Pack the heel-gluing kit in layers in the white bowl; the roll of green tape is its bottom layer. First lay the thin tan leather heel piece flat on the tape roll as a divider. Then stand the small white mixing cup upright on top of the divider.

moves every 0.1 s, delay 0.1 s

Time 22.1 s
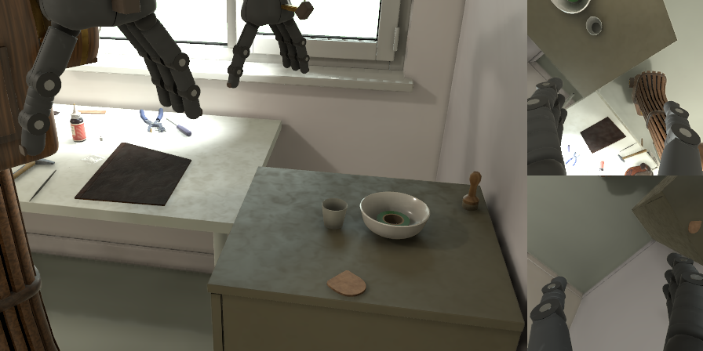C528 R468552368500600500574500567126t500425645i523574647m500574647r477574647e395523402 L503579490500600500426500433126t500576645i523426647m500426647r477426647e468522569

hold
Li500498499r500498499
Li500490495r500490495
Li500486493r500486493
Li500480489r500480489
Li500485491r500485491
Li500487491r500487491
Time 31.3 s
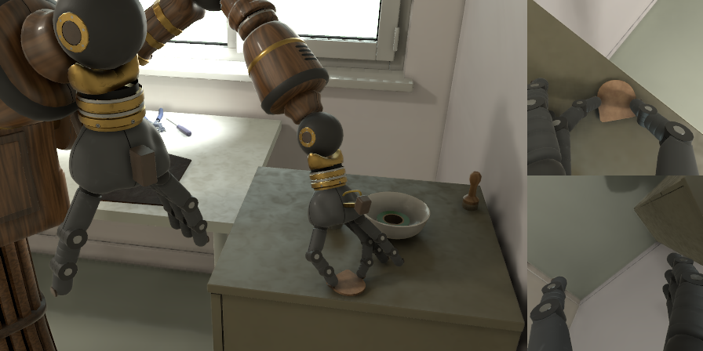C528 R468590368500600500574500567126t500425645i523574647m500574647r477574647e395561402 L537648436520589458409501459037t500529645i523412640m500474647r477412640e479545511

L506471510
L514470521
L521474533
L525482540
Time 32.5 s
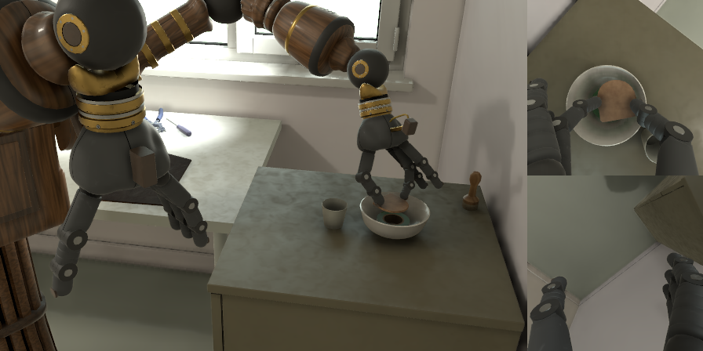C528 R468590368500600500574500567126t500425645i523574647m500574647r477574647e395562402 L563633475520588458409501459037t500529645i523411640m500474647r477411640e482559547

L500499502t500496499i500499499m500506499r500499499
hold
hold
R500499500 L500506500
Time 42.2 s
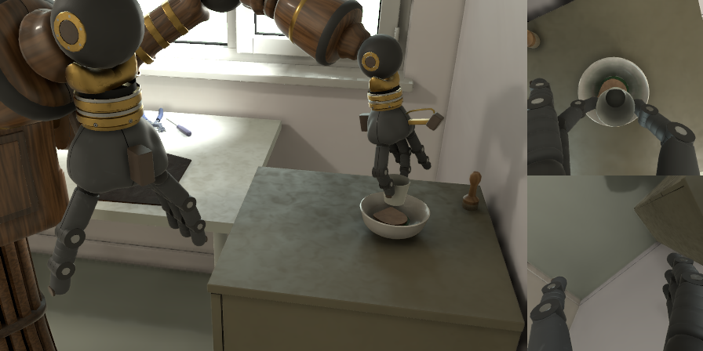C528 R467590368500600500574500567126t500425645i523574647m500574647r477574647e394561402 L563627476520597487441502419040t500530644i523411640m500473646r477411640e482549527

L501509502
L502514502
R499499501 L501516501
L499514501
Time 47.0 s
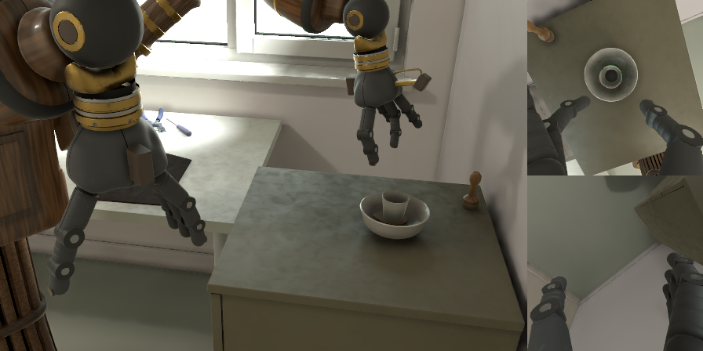C528 R467590368500600500574500567126t500425645i523574647m500574647r477574647e394560403 L556611478520597487441502419065t500542645i523397629m500459646r477397629e475542534

hold
hold
hold
R499499501 L499498501
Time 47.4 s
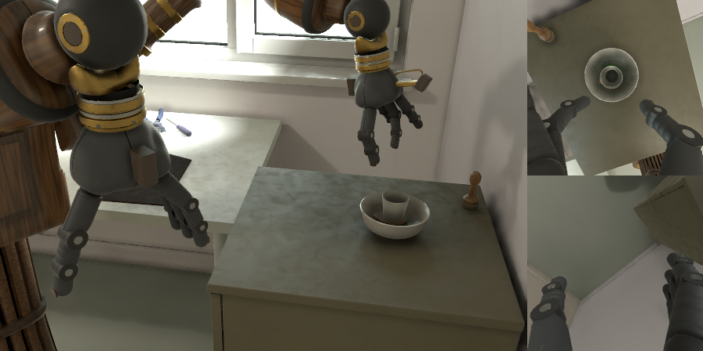C528 R468590368500600500574500567126t500425645i523574647m500574647r477574647e395562402 L557611478520597487441502419065t500542645i523397629m500459646r477397629e475543535

hold
hold
R499500499 L500500499
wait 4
R500499501
R499500499 L500500499
L500500499
hold
L499499500
hold
hold
R500499500
hold
R499499502 L499499502
done
